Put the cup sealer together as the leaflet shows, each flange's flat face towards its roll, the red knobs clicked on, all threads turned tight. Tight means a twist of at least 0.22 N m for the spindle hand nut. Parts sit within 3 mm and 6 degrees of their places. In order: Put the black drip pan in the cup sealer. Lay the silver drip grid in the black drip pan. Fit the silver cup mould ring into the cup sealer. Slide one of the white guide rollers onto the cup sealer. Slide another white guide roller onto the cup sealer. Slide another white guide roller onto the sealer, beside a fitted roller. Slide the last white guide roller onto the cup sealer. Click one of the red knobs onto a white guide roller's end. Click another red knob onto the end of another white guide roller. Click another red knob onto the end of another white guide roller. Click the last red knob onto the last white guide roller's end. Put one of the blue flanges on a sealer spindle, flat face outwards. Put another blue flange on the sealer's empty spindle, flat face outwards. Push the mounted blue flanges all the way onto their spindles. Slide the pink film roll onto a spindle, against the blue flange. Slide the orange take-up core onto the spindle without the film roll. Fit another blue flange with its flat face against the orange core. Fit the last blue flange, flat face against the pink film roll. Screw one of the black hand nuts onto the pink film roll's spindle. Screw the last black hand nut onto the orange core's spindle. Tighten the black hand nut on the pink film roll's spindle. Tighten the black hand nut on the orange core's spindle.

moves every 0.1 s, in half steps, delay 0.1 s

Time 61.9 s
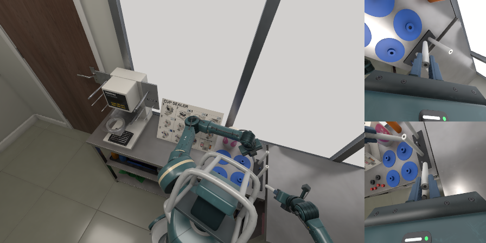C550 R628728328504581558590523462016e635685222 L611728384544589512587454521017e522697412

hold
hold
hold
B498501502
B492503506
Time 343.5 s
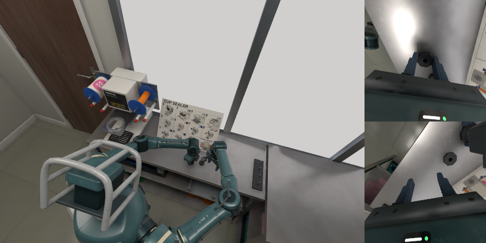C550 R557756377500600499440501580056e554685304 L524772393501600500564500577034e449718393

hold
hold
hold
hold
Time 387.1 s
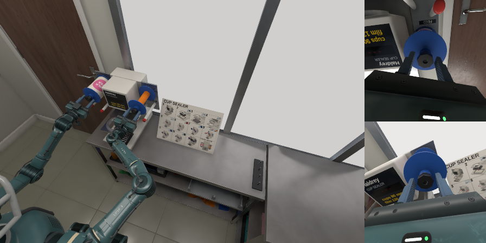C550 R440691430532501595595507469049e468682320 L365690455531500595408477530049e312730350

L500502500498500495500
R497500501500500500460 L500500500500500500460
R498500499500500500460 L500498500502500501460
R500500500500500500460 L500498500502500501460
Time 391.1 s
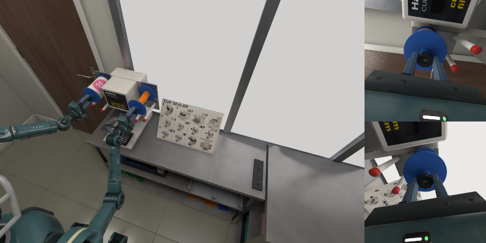C550 R440690431532500595493400502035e423737320 L365690455531500595491600502036e296664356

hold
hold
R500500500495500484500 L502500501495500484500
R500500500483500448500e547494501 L502500501482500445500
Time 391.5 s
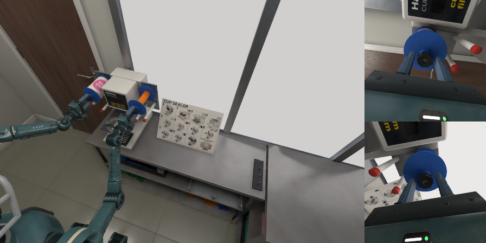C550 R440690431532500595493400502049e423737320 L365690455531500595491600502049e296664356

R502500501471500414500 L500500500471500414500
R502500501467500401500 L498500499467500401500
R500500500465500400500e575474500 L498500499468500399500
R500502500465500397500 L499498502468500399500
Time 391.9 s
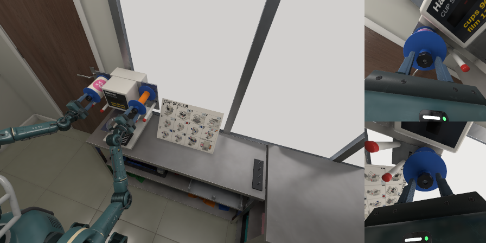C550 R440690431532499595444419518049e435735320 L365690455531501595543589485049e292672357

R500500500466500398500 L499498502468500399500
R500500500465500400500e564458498 L500500500468500399500
R500500500465500400500 L498500499468500399500
R502500501465500400500 L500500500468500399500e497550501
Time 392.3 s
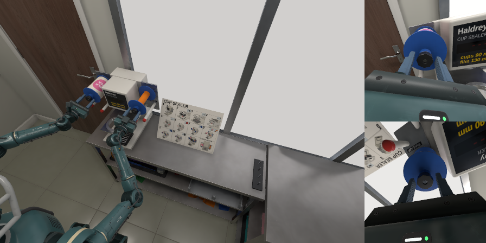C550 R439690431532499595406485532049e450728320 L365690455531501595591531471049e289684358

R500500500465498400500 L499500502468500399500
R500500500466500398500 L499500502467500396500
R500500500467500401500e538444500 L500500500468500399500
R500500500466500402500 L500500500469500402500
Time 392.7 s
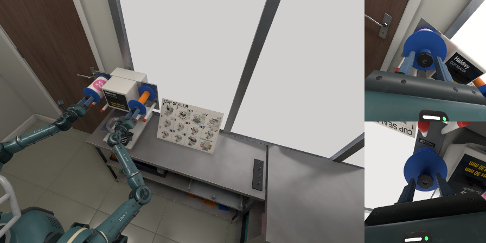C550 R440691431532499595424560526049e460718320 L365690455531500595584454473049e289696358

R501498498465500400500 L501502498468500399500
R498500499465500400500 L500502500468500399500
R499498502465500400500e518442501 L500502500468500399500
R499498502465500400500 L500500500468500399500
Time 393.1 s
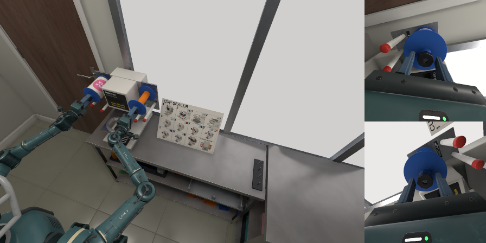C550 R440691431531500595486599505049e466706320 L365690455531500595529405491049e292708357

R500498500466500398500 L501500498468500399500
R500502500465500400500 L500500500468500399500
R500500500465500400500e507442499 L500500500468500399500
R500498500465500400500 L500500500467500401500e546542486
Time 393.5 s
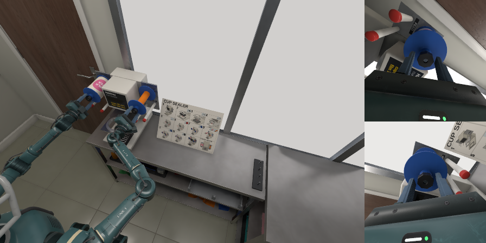C550 R440691431531500595557580481049e468695320 L365690455531500595456411514049e299720354

R500498500466500398500 L500500500467500401500
R498500499465500400500 L500500500468500399500
R500502500471500414500 L502502501472500412500
R500500500484500453500 L500500500484500453500
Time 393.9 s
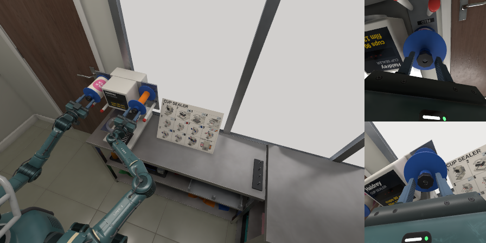C550 R440691431532501595594515469049e468683320 L365690455531500595410469530049e310729351

R499500502494500486500
hold
R498500499499500502460 L502500501500498500460
R500500500499500502460 L502500501500498500460
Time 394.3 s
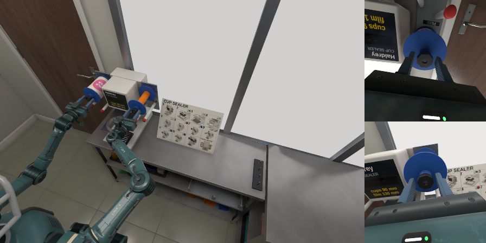C550 R440691431532501595595492469049e467680320 L365690455531500595405491531049e314731349

R500500500500500500460 L501500498502500501460
R500500500502500501462 L501500498502500501462
L501500498
hold
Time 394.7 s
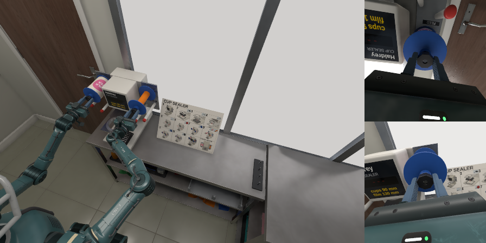C550 R440691431532501595595493468035e468680320 L365690456530499595405491530036e315731349

R498500499506500514500 L501500498505500516500
R498500499517498552500 L501498498516500554500
R498500499529498586500e507542499 L501498498528500588500
R497500501533500599500 L501498498533500599500
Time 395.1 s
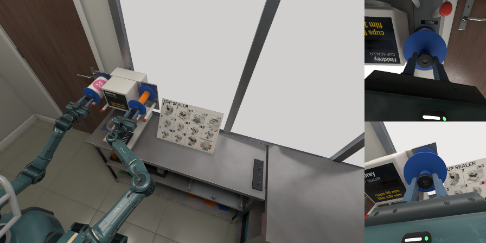C550 R440691431531501595593519469035e469685320 L365690456530500595411464528036e308727351

R498500499534500602500 L501498498532502601500
R498500499535500603500e496552503 L501498498532502601500
R498500499535500600500 L501498498532500601500
R498500499534500602500 L501498498534500602500
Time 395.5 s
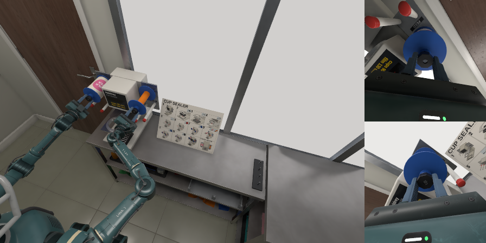C550 R440691431531501595560577480034e469693320 L365690456531500595452414515036e300720354

R498500499535500600500 L503500499532500601500
R497500501535500600500e483552502 L503500499532500601500
R497500501535500600500 L503500499532500601500
R497500501535500600500 L503500499532500601500e479434509
